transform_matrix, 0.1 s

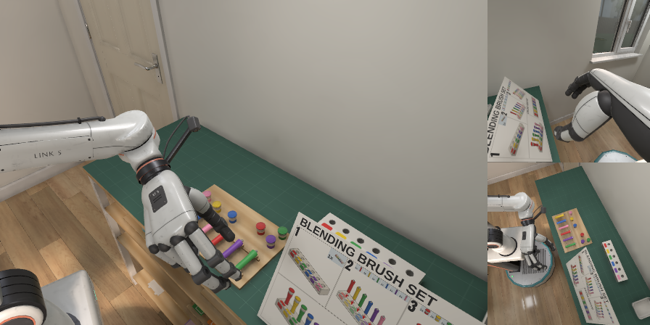R 464 -196 323, 46 -40 -79, -45 -87 19, 91, tips 22 10 177, 33 120 178, 9 124 178, -14 57 94, -30 56 85. Camera 307 -573 856, 37 69 -62, 86 -50 -4
matrix: 0.770 -0.446 0.455 0.464 -0.268 -0.875 -0.404 -0.196 0.579 0.189 -0.793 0.323; gripper: 0.091; thumb: 0.022 0.010 0.177; index: 0.033 0.120 0.178; middle: 0.009 0.124 0.178; ring: -0.014 0.057 0.094; little: -0.030 0.056 0.085

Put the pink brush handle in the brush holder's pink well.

matrix: 0.853 -0.352 0.385 0.478 -0.221 -0.912 -0.344 -0.154 0.472 0.209 -0.856 0.295; gripper: 0.071; thumb: 0.022 0.021 0.177; index: 0.033 0.108 0.178; middle: 0.009 0.112 0.178
